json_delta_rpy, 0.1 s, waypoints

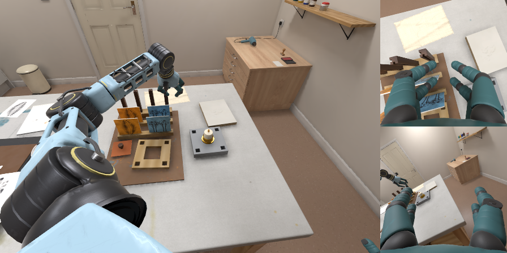R 424 -168 246, 72 68 -16, 57 -70 -43, 112, tips 19 -66 131, 19 66 131, -19 66 131, -19 -66 131. L 527 583 189, 38 27 -88, 58 -81 0, 26, tips 18 21 131, 19 -21 130, -19 -20 130, -19 21 130. Base. Head 45 45. Camera 110 59 622, 51 50 -70, 70 -71 0

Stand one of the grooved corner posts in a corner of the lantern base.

{"right": {"position": {"x": -0.3, "y": 0.0, "z": 0.2}, "rotation": {"roll": 0.1, "pitch": 0.0, "yaw": -0.1}}, "left": {"position": {"x": 1.3, "y": 46.6, "z": -4.9}, "rotation": {"roll": 3.9, "pitch": -5.7, "yaw": 12.8}, "grip": 0.27, "thumb": {"thumb_x": 0.0, "thumb_y": 1.7, "thumb_z": 0.3}, "index": {"index_x": 0.0, "index_y": -3.3, "index_z": 0.5}, "middle": {"middle_x": 0.0, "middle_y": -3.8, "middle_z": 0.5}, "ring": {"ring_x": 0.0, "ring_y": 3.3, "ring_z": 0.5}}, "base": {"forward": -0.1, "left": 0.6, "turn_left": 0.0}, "head": {"pan": -0.1, "tilt": 0.0}}
